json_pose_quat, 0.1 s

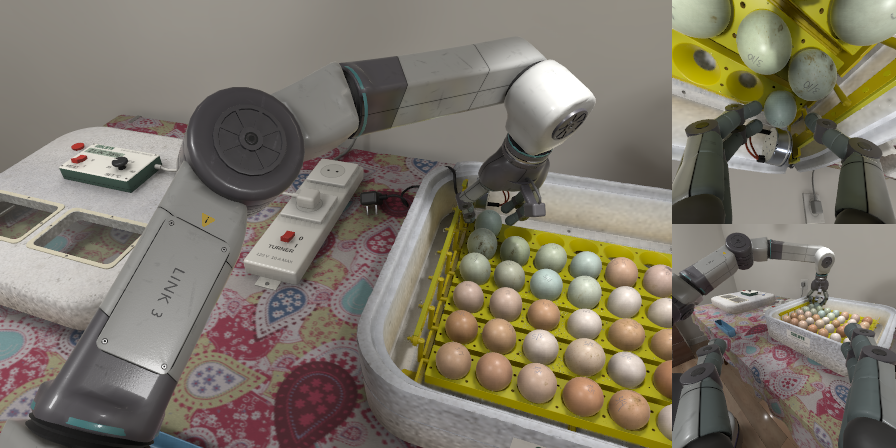R 560 -55 237, 1 99 -12, 100 -1 1, 126, tips 0 -75 146, 12 74 147, -12 74 147. L 769 549 105, 5 34 -94, -96 27 5, 47, tips 0 32 145, 12 -32 147, -12 -32 147. Camera 320 57 598, 28 73 -62, 92 -40 -5
{"right": {"position": [0.560, -0.055, 0.237], "rotation": [0.464, -0.528, -0.528, -0.477], "gripper": 0.126, "thumb": [0.000, -0.075, 0.146], "index": [0.012, 0.074, 0.147], "middle": [-0.012, 0.074, 0.147]}, "left": {"position": [0.769, 0.549, 0.105], "rotation": [0.125, -0.589, 0.788, 0.125], "gripper": 0.047, "thumb": [0.000, 0.032, 0.145], "index": [0.012, -0.032, 0.147], "middle": [-0.012, -0.032, 0.147]}}

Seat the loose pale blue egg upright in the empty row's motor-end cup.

{"right": {"rotation": [0.463, -0.528, -0.528, -0.477]}, "left": {"position": [0.765, 0.539, 0.138], "rotation": [0.124, -0.589, 0.789, 0.126]}}
